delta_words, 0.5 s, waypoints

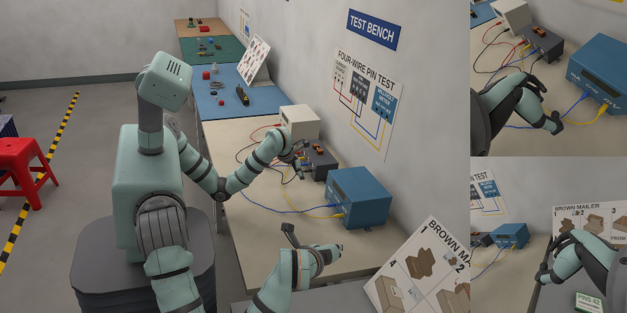R 200 655 635, -4 61 79, 100 0 4, 17, tips 14 19 90, 14 60 91, 6 37 62. L 238 739 1051, 46 80 -38, -11 -38 -92, 29, tips 13 -11 91, 13 -67 92, 6 -37 62. Base. Camera 1709, 0 52 85, 100 1 0

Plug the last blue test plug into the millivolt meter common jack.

done
